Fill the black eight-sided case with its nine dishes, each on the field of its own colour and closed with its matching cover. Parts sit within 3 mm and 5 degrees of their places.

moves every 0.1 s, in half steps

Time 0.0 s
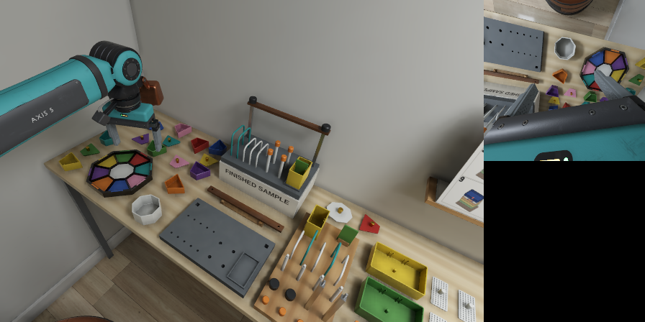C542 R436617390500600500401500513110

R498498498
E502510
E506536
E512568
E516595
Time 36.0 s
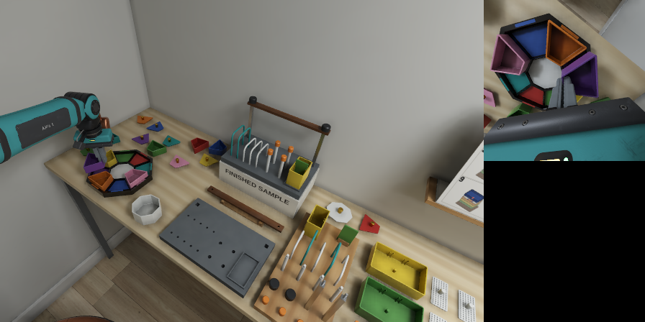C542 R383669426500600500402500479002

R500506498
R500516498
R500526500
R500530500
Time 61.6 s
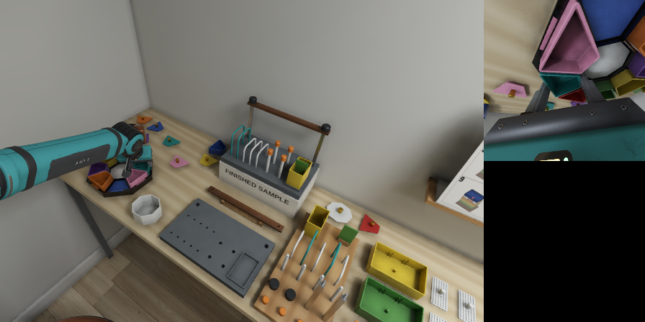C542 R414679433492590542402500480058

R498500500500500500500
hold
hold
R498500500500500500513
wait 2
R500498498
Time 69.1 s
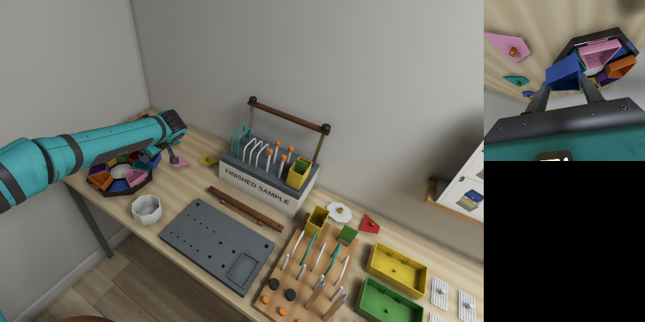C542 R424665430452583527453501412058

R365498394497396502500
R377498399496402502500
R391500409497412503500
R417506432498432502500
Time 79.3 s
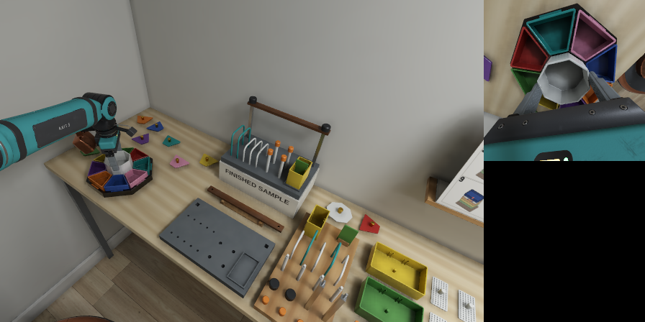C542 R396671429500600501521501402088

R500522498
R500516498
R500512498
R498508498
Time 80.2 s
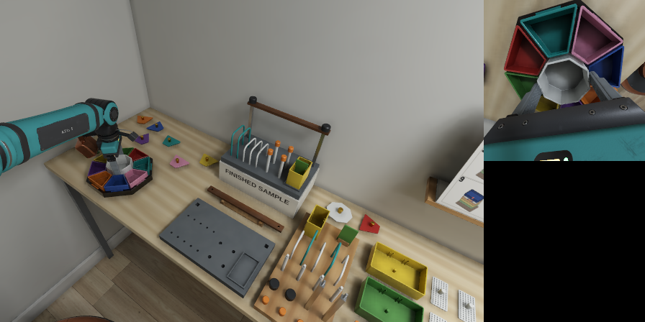C542 R396676429500600501521501402101

hold
hold
R500490498
R500478498
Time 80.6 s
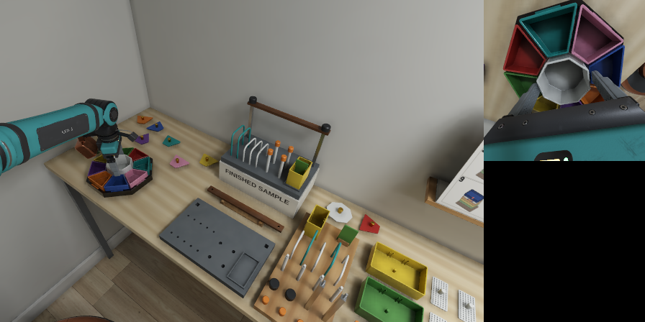C542 R396675429500600501521501402101

R505460505498506500500
R511446515498512500500
R527448538498528500500
R545464565500548500500
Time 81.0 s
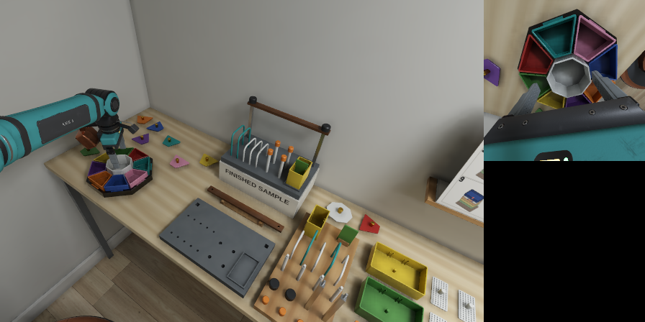C542 R398667432500600500511500401101

R563482592500566500483
R576494610500578500500
R582498617500586500477
R583498619502588500500
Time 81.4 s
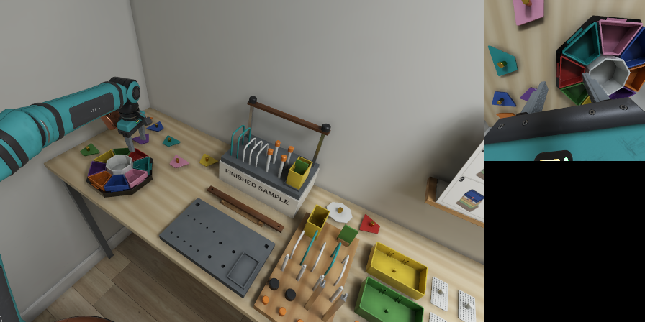C542 R411666451500600499466499406068

R584500619502588499484
R584502621502588499500
R579516616502584499484
R571536605502576499500
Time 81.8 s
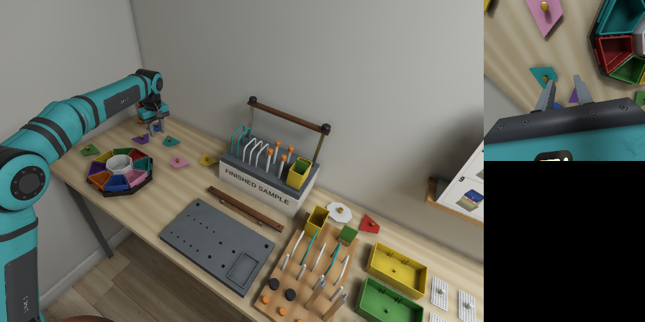C542 R425668472499600499424499435036

R555544581501560499500
R538542552501540498500
R521528527501522498500
hold
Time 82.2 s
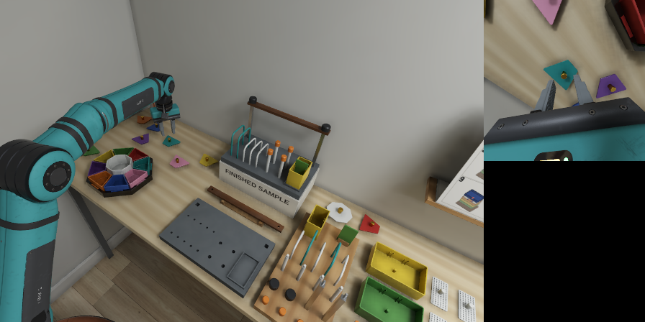C542 R431675481500600500411500454036

hold
hold
hold
R497510501
R497522501
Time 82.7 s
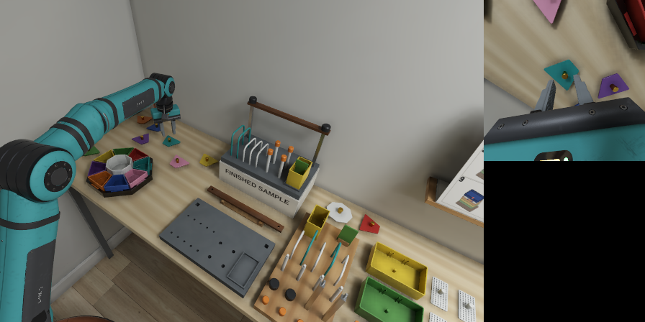C542 R432676481500600500411500455036

R497534501
R498538499
R499534497
R499528497
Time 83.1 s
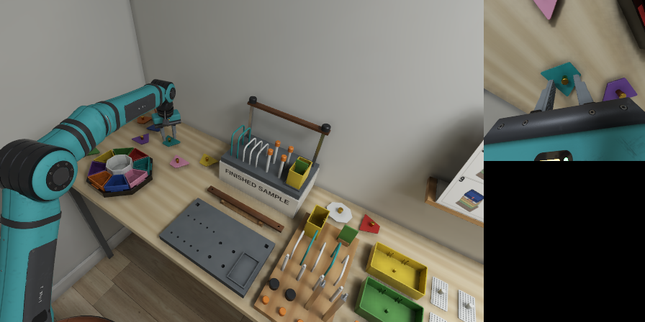C542 R431683481500600500411500455036

R499516497
R498508499
R498502499
hold
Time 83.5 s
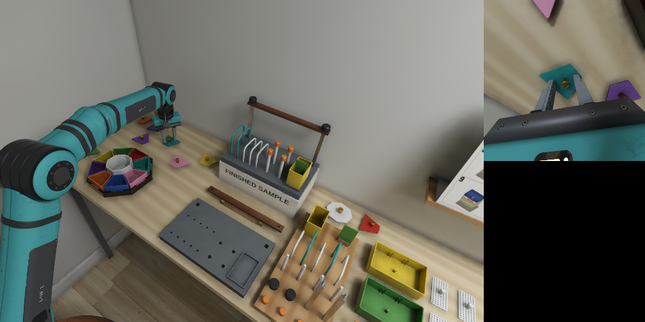C542 R431685481500600500411500455036

R499498497500502500464
hold
hold
hold
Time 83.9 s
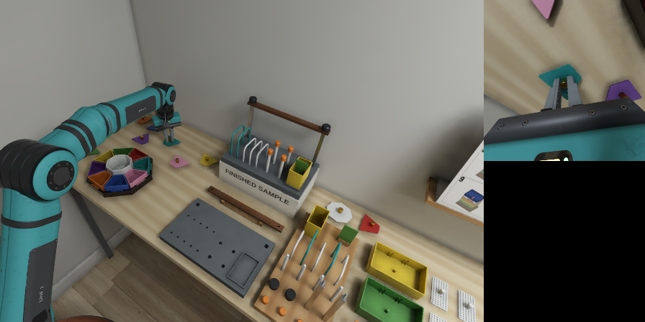C542 R431685481500600500410500456013

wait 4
R495486491500502500500
R492470480500508500500
R481438448501522498500
R471414417501538498500
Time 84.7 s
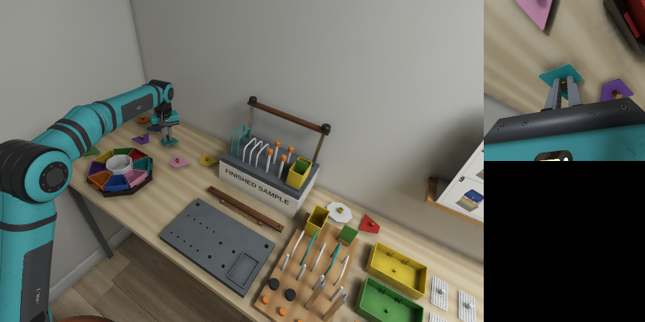C542 R430679477500600500407500462013

R459408384500552500500
R452420363500562500500
R448448351500568500500
R447472350500570500500
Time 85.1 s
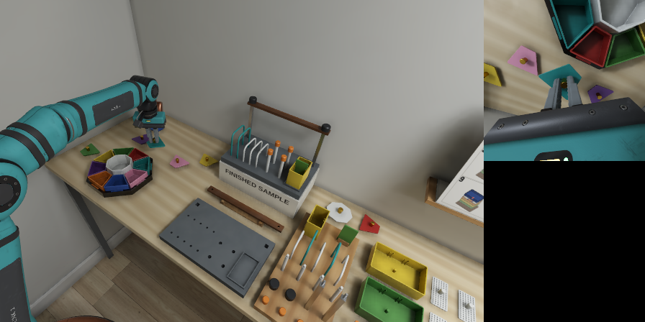C542 R422667454501600500400501498013

R452490360500564502500
R458496379498556502500
R470498411498540500500
R480498445498526500500
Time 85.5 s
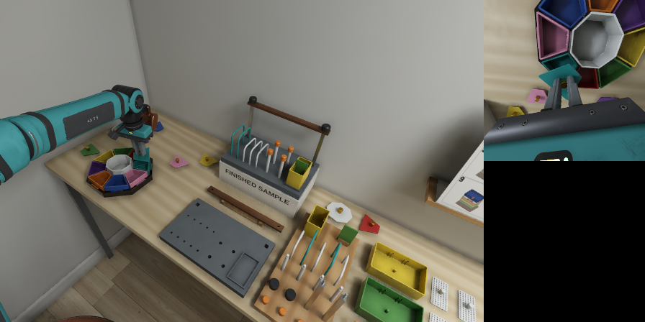C542 R415666435500600500404500529013

R491498474
hold
hold
hold
R499508498
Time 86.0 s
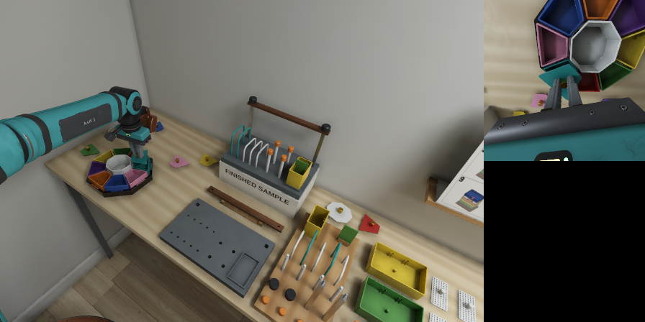C542 R415667433500600500405500532013

R499518498
R499528498
R499530498
R499526498
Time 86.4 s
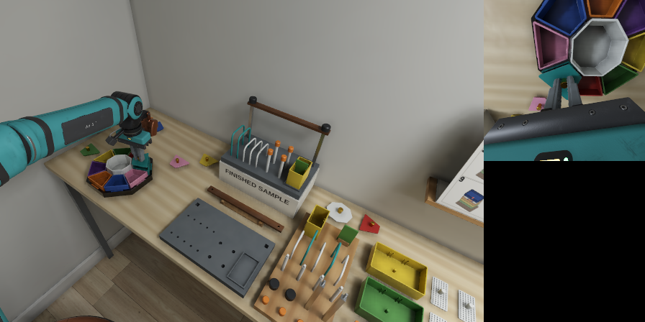C542 R415671433500600499405500532013

R499522498
R499516498
R499512498
R499506498
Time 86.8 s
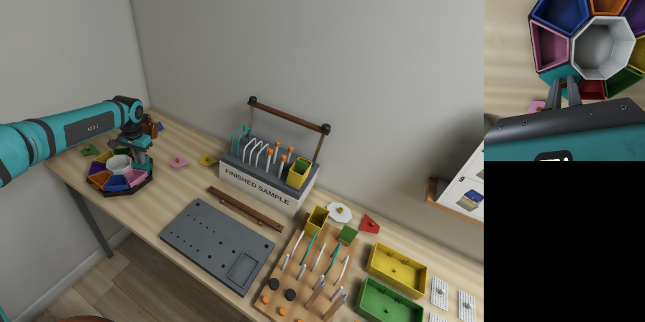C542 R415675433500600499405500532013

R499502498
hold
hold
R499500498500500500513
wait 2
